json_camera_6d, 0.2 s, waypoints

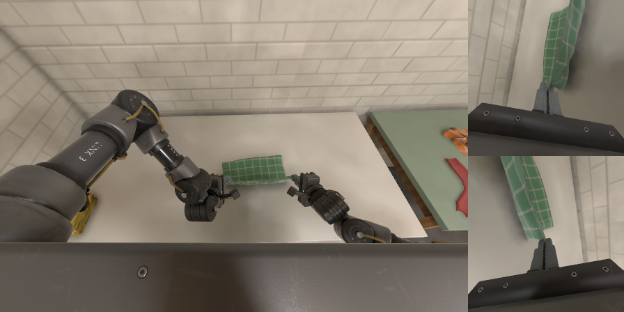R 246 89 703, -16 -29 94, -1 -96 -29, 2. L -35 94 699, 29 -29 91, 2 95 30, 2. Base. Head 0 57. Camera 1571, 0 -54 -84
{"right": {"position": [0.246, 0.089, 0.703], "rotation": [-0.988, 0.059, -0.146, -0.014, -0.955, -0.295], "gripper": 0.002}, "left": {"position": [-0.035, 0.094, 0.699], "rotation": [0.957, 0.073, -0.281, 0.015, 0.954, 0.299], "gripper": 0.002}, "base": [0.000, 0.000, 0.000], "head": [0.002, 0.999]}

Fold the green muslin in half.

{"right": {"position": [0.246, 0.089, 0.703], "rotation": [-0.988, 0.059, -0.146, -0.014, -0.956, -0.294], "gripper": 0.000}, "left": {"position": [-0.035, 0.094, 0.699], "rotation": [0.957, 0.073, -0.281, 0.015, 0.954, 0.298], "gripper": 0.000}, "base": [0.000, 0.000, 0.000], "head": [0.002, 0.999]}
